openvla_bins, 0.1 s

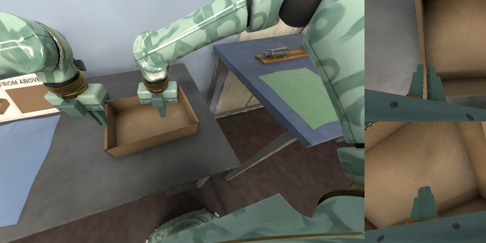R -72 -31 446, -1 58 81, 100 -5 4, 0. L -245 -1 372, 0 59 81, 100 -3 2, 8. Base. Head -17 54. Camera 397, 0 -58 -81

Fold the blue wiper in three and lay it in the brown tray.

129 126 123 128 120 117 0 129 130 126 128 136 140 21 128 128 128 128 128
